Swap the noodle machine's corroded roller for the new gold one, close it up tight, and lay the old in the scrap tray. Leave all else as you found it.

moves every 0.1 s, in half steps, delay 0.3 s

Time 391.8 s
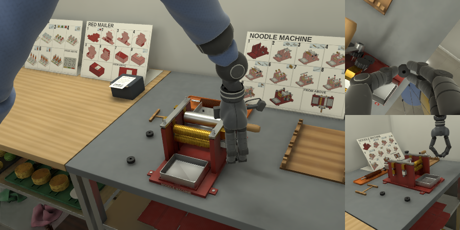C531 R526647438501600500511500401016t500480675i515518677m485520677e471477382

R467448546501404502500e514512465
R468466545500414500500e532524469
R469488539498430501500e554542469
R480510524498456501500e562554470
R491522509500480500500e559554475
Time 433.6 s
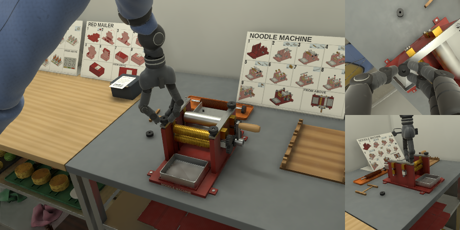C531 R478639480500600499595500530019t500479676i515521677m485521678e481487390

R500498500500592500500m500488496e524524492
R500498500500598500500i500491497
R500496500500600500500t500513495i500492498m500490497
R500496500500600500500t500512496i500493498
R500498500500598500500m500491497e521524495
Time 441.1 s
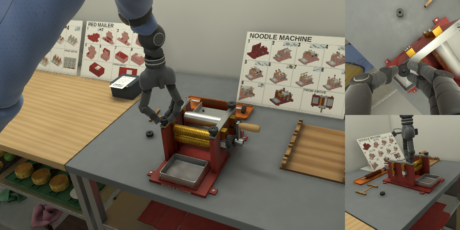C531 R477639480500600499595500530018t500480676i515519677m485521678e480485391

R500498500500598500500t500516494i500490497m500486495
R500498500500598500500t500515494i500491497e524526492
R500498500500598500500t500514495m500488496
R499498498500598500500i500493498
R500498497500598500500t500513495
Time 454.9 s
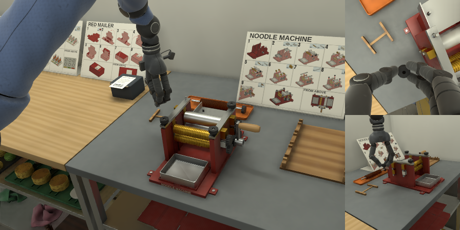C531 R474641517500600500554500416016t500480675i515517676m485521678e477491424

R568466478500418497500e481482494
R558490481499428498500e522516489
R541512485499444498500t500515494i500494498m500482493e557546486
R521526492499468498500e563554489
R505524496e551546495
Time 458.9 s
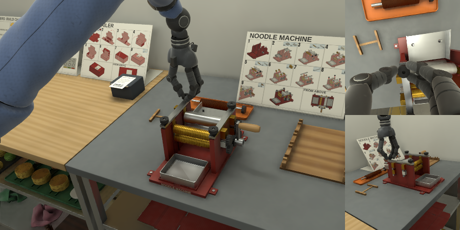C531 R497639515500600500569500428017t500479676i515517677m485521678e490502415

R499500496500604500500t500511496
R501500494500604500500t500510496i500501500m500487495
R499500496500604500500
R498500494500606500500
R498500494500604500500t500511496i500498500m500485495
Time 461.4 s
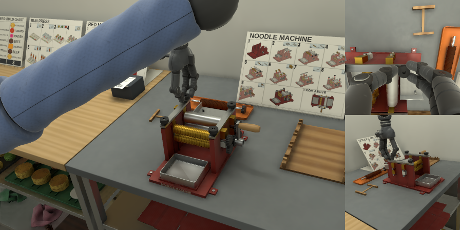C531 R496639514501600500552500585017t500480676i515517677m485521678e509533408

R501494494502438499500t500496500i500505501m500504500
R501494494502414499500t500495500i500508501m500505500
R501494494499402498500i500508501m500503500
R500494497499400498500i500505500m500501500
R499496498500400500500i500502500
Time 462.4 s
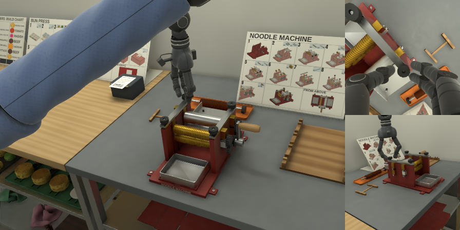C531 R497639513500600499461501592033t500472676i515527678m485527678e504521409

R499496498500398500500
R499496498500400500500
R498496501502400499500e476468518
R498496501502400499500
R497494500502400499500
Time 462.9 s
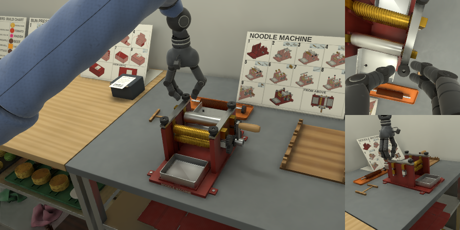C531 R498639514500600499403500523033t500472676i515527678m485527678e498511411

R499496498500400500500
R497496500501400502500
R497496500500400500500e468468523
R496494501502400499500
R494494499502400499500
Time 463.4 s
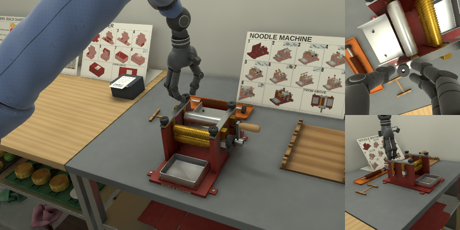C531 R498639514500600500417500444033t500472676i515527678m485527678e490501414

R496496498500400500500
R498496497500400500500
R496496498501400502500e464474528
R496496498503400500500
R495496496502400499500
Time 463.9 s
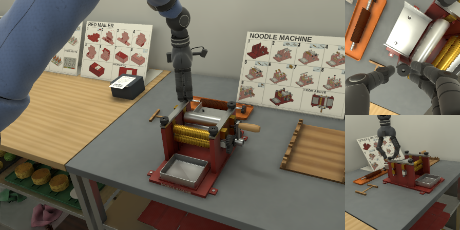C531 R497639515500600499504499400033t500472676i515527678m485527678e480492420

R495496496502400499500
R496496495500402500500
R496496495500400500500t500502500i500498500m500498500
R496498495500400500500t500505500i500496500m500495500
R498498497502404499500
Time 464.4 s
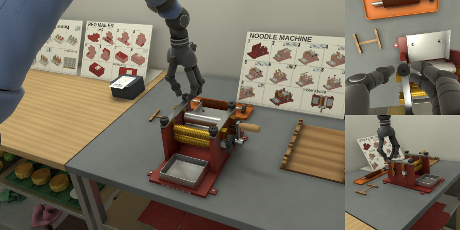C531 R497639515500600500582500443033t500472676i515527678m485527678e468483427

R498498497500434500500t500504500i500496500m500495500e490500520
R498498497500472500500t500504500i500496500m500495500
R498498497501494502500t500500501i500499500m500501500e520514498
R498498497t500505498i500497499m500497499
Rt500511495i500493497m500492497
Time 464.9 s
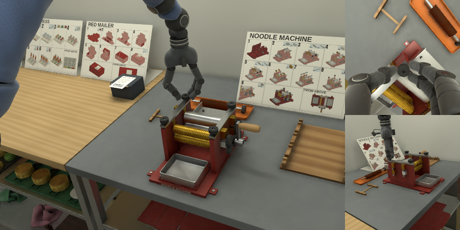C531 R496639514500600499597500522024t500477676i515523678m485522678e459479433

Rt500510496
R499496498500504500500t500511496i500492498m500491497
R499496498500534500500t500514495i500491497m500488496
R499496498500574500500i500491497
R500496500500598500500t500516494i500489497m500487496
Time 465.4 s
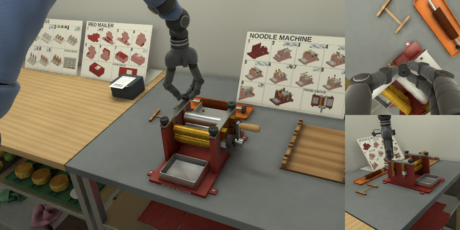C531 R496640514500600500597500525018t500480675i515520677m485520677e460479432

R500496500500604500500t500517493i500488496m500486495
R500496500500604500500t500518493i500487496m500485495
R500496500500604500500t500519492
R500496500500604500500t500518493i500489496m500487495
R500496500500602500500t500516494i500490497m500487496
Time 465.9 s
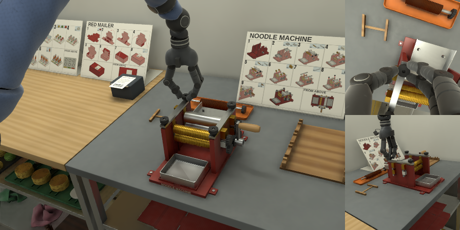C531 R496640515500600500596500471016t500480676i515519677m485519677e469484426

R500496497500602500500t500515494i500491497m500488496
R500498497500604500500t500514494m500489496e539540489
R500498497500604500500t500513495i500492497
R499498496500602500500t500512495m500490496
R499498496498604501500t500512496i500493498m500490497
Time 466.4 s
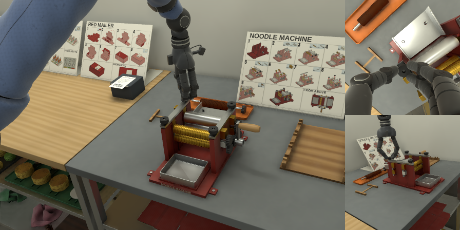C531 R497639515500600500532500405016t500480676i515519677m485519678e481493419

R499498496498604501500m500491497
R499498496500604500500
R498498494500602500500
R496498495500602500500t500511496e528540495
R496498495498602501500i500494498m500492497
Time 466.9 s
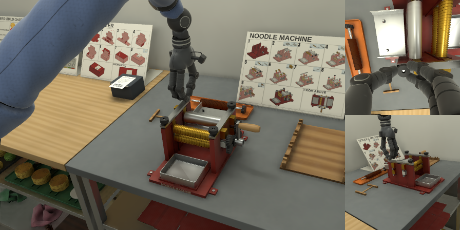C531 R498640515500600500433500426017t500480676i515519677m485519678e491503414

R496498495498604501500t500510496
R496498495500604500500i500495498
R495498496500602500500
R495498496500600500500i500494498e520536500
R495498496498598501500
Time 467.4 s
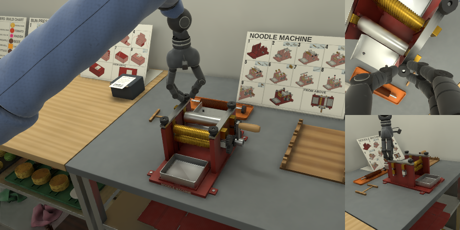C531 R498639514500600500401500511017t500480676i515519677m485520678e499513410

R495498496498598501500t500511496i500493498m500490497
R493498497500598500500t500512496
R494498499500598500500
R494498499500598500500
R494498499500598500500
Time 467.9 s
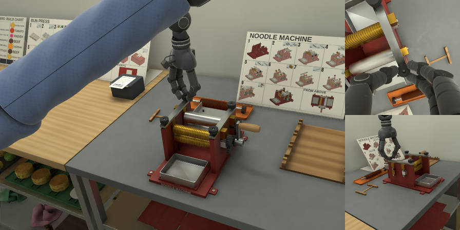C531 R497640513500600500449500586017t500480676i515519677m485520678e504522408

R494498499500598500500t500510496m500491497e512528503
R497498500500598500500
R497498500500584500500t500506498i500496499m500495498
R497496500500546500500t500501500i500499500m500499500e499502506
R497496500500508500500t500499500i500501500m500501500e492484506
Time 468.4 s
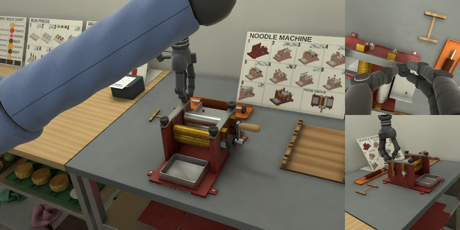C531 R497640513500600500536500593017t500480676i515519677m485520678e508531407

R498494497500478500500t500498500i500503500m500503500e491480504
R499494496500452500500t500497500i500504500m500504500
R499494498500424500500t500494500i500506500m500506500
R498494497500406500500
R499494496500400500500
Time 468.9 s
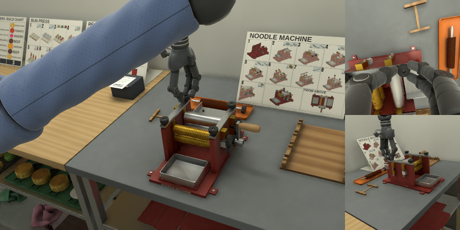C531 R497639514500600500563500577020t500478676i515521678m485521678e508530408

R500494497502400499500
R500496497502400499500
R500498497500400500500
R500496497500400500500e481468511
R500496500500400500500
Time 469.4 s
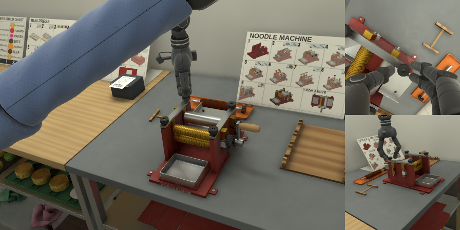C531 R497639514500600499496501600032t500472677i515526678m485527678e504522408

R499494498502400499500
R499496498502402499500
R502496499500400500500
R500496500500400500500e474468519
R498496501500400500500
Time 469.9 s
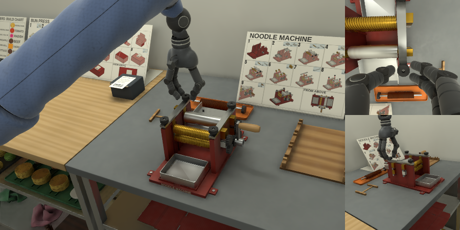C531 R497639514500600499418501557032t500472677i515527678m485527678e499513410

R497496500502400499500
R497496500502400499500
R497494500503400500500e471470521
R497494500500400500500
R497496500500400500500
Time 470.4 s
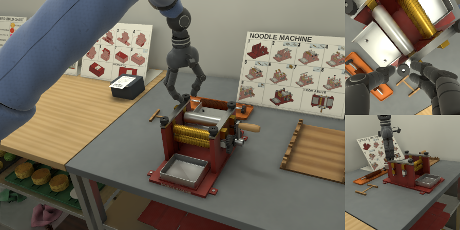C531 R498639514500600499405500469032t500472677i515527678m485527678e492503414

R494498499500400500500
R497496500503400500500
R496496498503400500500
R495494496502400499500
R495494496502400499500
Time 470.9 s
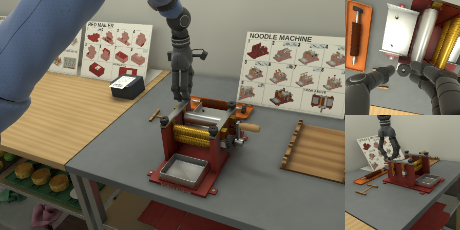C531 R497639515500600499477499403032t500472677i515527678m485527678e482494419

R496496498500400500500e460476534
R496498498500400500500
R496498498500400500500
R496496495502402499500
R498496494502402499500t500505500i500496500m500495500
